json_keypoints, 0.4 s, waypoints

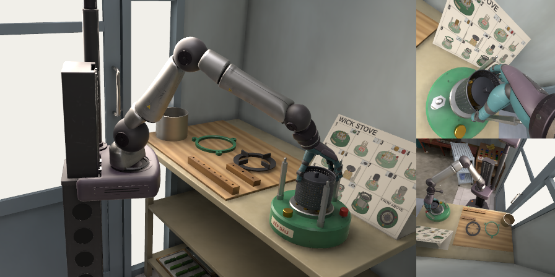R 606 -249 178, 0 0 -100, 98 19 0, 96, tips 16 -16 121, 21 110 121, 4 107 125, -12 104 123, -28 102 104. Base. Camera -28 -1377 776, 23 90 -37, 97 -22 6
{"arm": {"points": [606.3, -249.4, 297.8, 549.3, -260.1, 177.8, 663.3, -238.6, 177.8], "thumb": [15.7, -15.9, 120.5], "index": [21.1, 109.6, 121.5], "middle": [4.0, 107.4, 125.3], "ring": [-12.4, 103.7, 122.7], "little": [-28.3, 101.6, 103.8]}, "base": [0.0, 0.0, 0.000]}

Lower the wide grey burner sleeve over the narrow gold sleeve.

{"arm": {"points": [606.4, -250.0, 285.7, 550.1, -260.6, 165.7, 662.8, -239.4, 165.7], "thumb": [12.7, -4.9, 122.6], "index": [19.4, 96.3, 125.4], "middle": [4.6, 95.4, 126.3], "ring": [-12.0, 101.4, 123.3], "little": [-28.2, 101.8, 104.1]}}
